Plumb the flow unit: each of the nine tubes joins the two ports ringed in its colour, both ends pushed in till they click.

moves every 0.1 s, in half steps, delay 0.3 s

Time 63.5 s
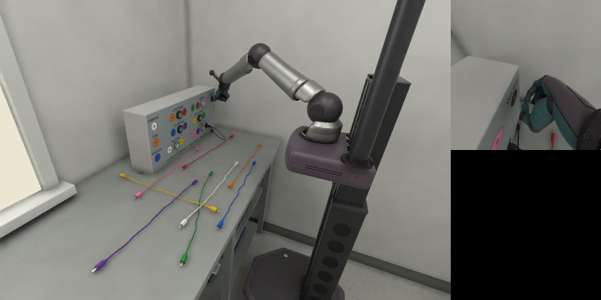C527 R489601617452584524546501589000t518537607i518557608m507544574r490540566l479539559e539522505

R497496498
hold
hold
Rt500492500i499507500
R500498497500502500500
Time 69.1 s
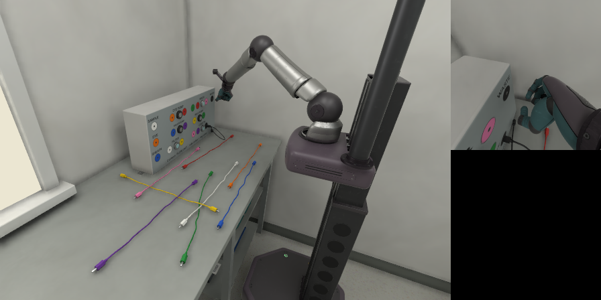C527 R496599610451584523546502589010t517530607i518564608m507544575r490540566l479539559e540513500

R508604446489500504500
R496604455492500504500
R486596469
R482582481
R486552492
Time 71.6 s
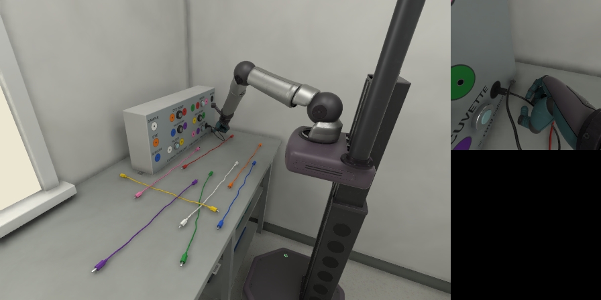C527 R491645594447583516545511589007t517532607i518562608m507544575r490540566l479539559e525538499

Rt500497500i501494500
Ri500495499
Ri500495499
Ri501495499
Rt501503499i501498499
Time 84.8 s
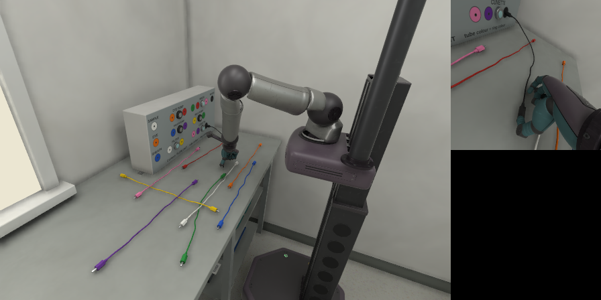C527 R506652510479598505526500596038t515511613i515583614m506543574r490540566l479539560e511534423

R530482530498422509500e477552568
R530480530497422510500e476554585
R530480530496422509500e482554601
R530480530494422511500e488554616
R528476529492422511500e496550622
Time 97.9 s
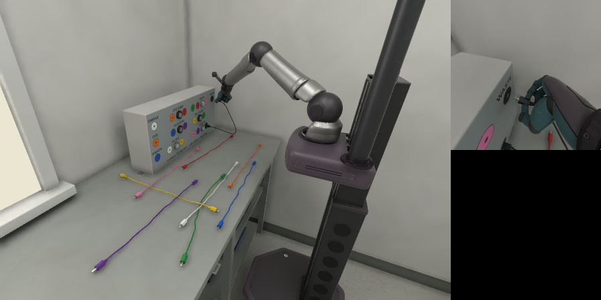C527 R493603616451584524545500589003t518534606i518558607m506545561r490544554l477542549e541520506

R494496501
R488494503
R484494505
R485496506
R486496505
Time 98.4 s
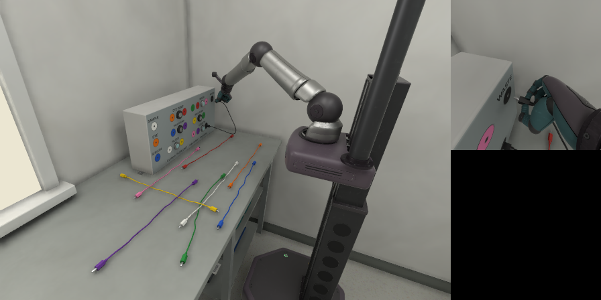C527 R493603616451584524545500589003t518534606i518558607m506546562r490544555l478542550e541520506

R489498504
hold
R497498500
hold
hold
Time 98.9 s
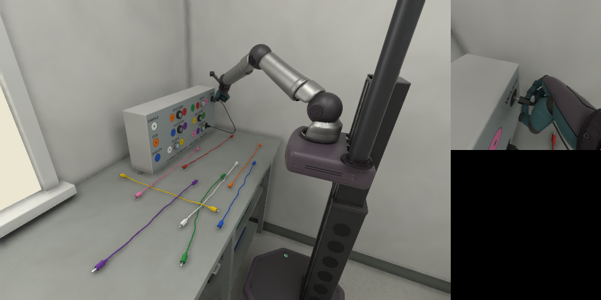C527 R490602617452584524545500589003t518534606i519558607m506546562r490544555l478542550e540523507

Rt503515491i503485491m500499501
Rt503518489i504483489r500499500
R497496498t504522486i505480486
R494494498t504524484i505478483
R491490498t504526482i506476481
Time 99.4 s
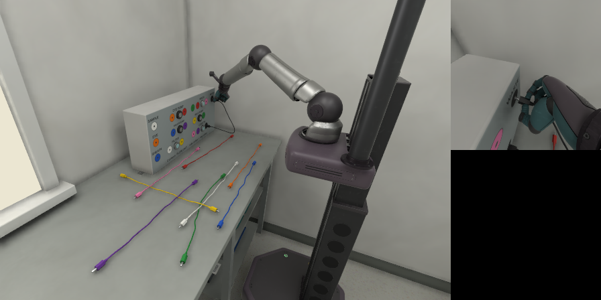C527 R489602618451584524545500589002t518534605i519558607m506545562r490544555l478542550e540523507

R490486497
R485482496
R481480496
R475480496
R471480496
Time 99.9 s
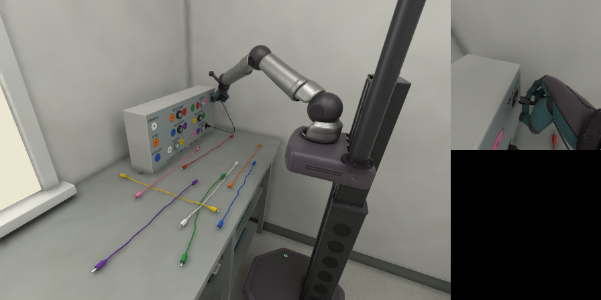C527 R489602618452584524545500589001t517536605i518558607m506545563r490543555l478542550e540523507

R465482496
R464486498t505527481i506473480
R457490498
R452494497
R452496494
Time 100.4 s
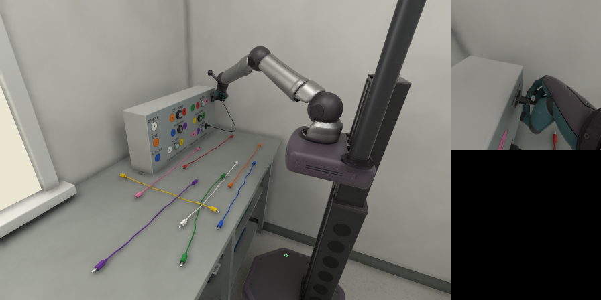C527 R488601618453585524546501589000t516536605i518559607m506545563r490543555l478542550e539524507

R460496490t508524483i507471478
R460496487
R460494487
R470494493
R486496502
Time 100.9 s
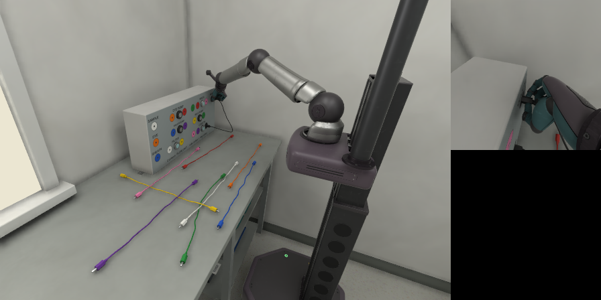C527 R485601618452584525547500588000t513539603i518561608m506545563r490543555l478542550e538527507

R494498508
hold
R489498504
hold
hold
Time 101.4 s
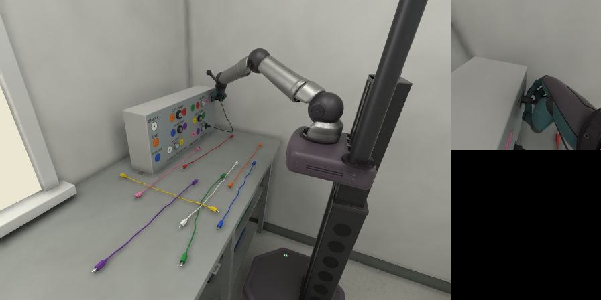C527 R485601618452584524546501589000t513539603i518562608m506545562r490543555l478542550e538527507

hold
R493498500t507521486i506473482m500500501r499500501l501499501
R498498496t506510495i503484491m500501504r499500503l501498503
R501498496t504495502i500499499m500499509r500498508l500499505e506490499
R502494494t503489504i499506500m500499507r500498505l501498505e507488500
R510474490t502488504i497507500m500499506r500499504l500499503e512470494
R524452478500498500500t501491502i498506500m500500504r500500504l500500502e519444482
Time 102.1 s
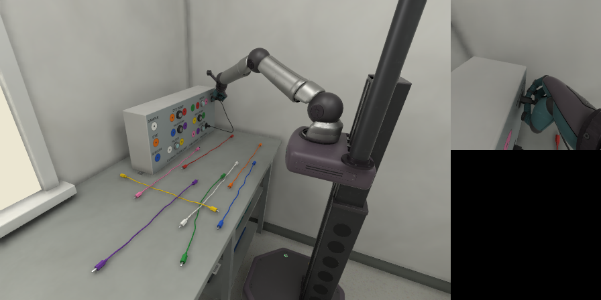C527 R486601619452584524546500589000t515538604i520561608m506545564r490543557l479541552e539526507

R541422448501492498500t500498499i499502500m500500506l500500502
R550408413501484498500i500499500m500500504
R539422372500474497500m500500502r500499501l500500502
R522450344500466497500r500499501l500500501
R504472328498460496500
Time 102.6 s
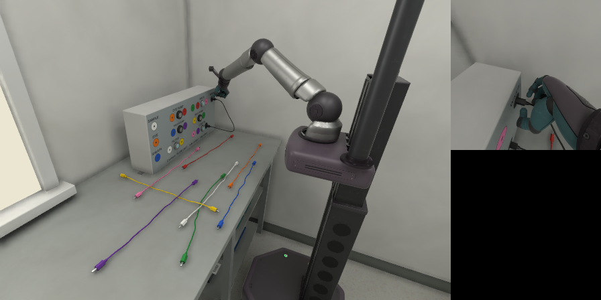C527 R490593614451584523543500590015t517526607i517568608m506544574r490541565l478540558e542517505

R498484323498456496500l501499501
R488490323498454496500
R479498324498454496500
R462510327498452496500
R452522331498452496500
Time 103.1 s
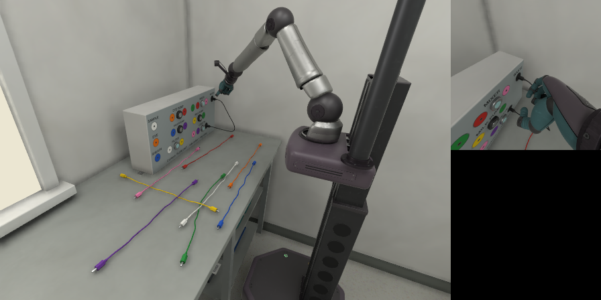C527 R493583581449585511519499598013t517527606i517567608m506544575r490540566l479539559e552492487

R436536339500452497500
R424546348500454497500
R416552355500454497500
R411556358500456497500e448520476
R412556361500456497500
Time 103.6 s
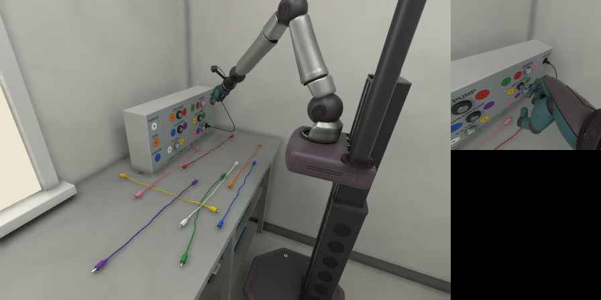C527 R484587545450586493485499599013t517527606i517567608m506544575r490540566l479539560e558482475

R410558360502456497500
R410558360502456497500
R409556362501456498500
R410556363501456498500
R410556363501456498500
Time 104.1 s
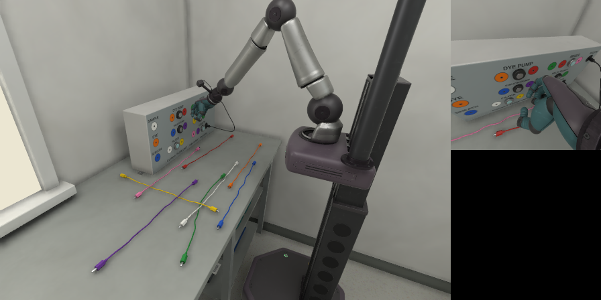C527 R465599515457588478454500589013t517527606i517567608m506544575r490540566l479539560e548486470

R410556363501456498500
R409556362501456498500
R410558363503456500500e434564491
R412562364503458500500e433572490
R416574369503462500500
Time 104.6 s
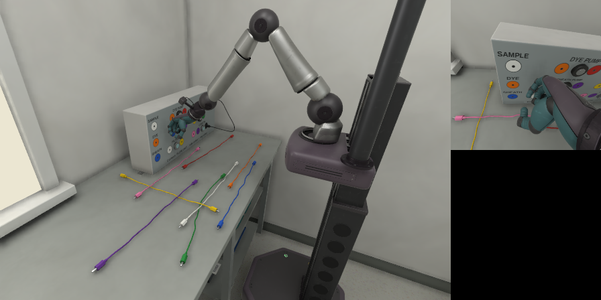C527 R445611486468589467428500570013t517527606i517567608m506544575r490540566l479539560e535495467

R422588377501468498500
R434606388500476500500
R448616403500484500500
R462606427502490501500
R477584450
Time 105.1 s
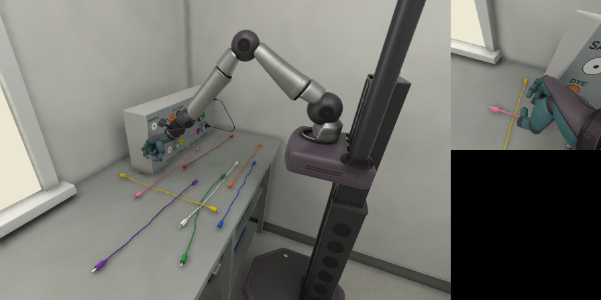C527 R427627458480590461412500547013t517527606i517567608m506544575r490540566l479539560e521511465

R491550476
R499522492
hold
hold
hold
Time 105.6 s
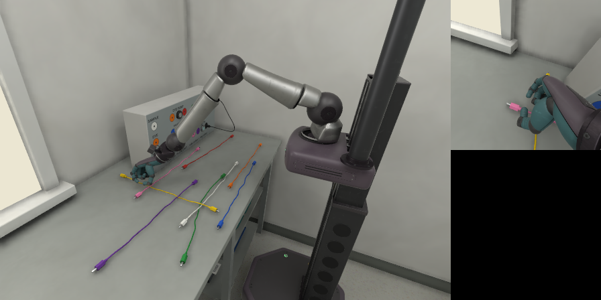C527 R421646444482590460409500541013t517527606i517567608m506544575r490540566l479539560e510530456

hold
hold
hold
R503496502
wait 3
R501514496
R500532487498500499500
R499548482
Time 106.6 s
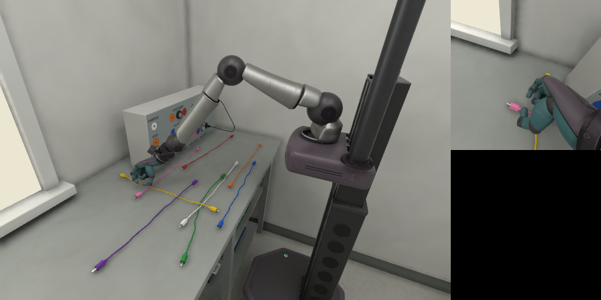C527 R421646445482590461409500541013t517527606i517567608m506544575r490540566l479539560e510530455

R496550479497498500500
R496546479
R496538482
R498524489
hold
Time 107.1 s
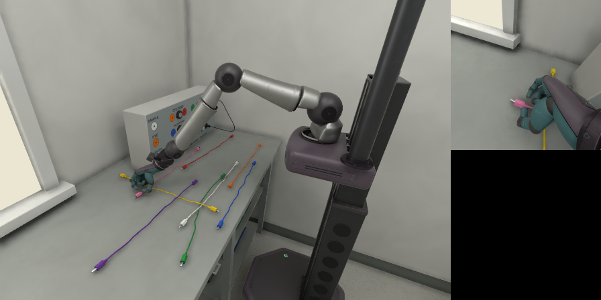C527 R420654442482590460409500541013t517527606i517567608m506544575r490540566l479539560e508536453

hold
hold
Rt500505500i500495500
hold
Ri501495500
R503502500i501495500
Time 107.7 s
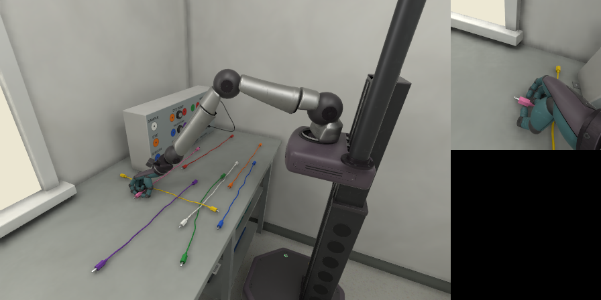C527 R419657440482590459409500540013t517527606i517566608m506544575r490540566l479539560e507541452

Rt500499500i501495500
Rt500503499i501495498m500500499
Rt502516493i503485491m500500497r500500497l500500498
Rt503527484i505477482
Rt504529482i506475481m500500497r500500497l501500497
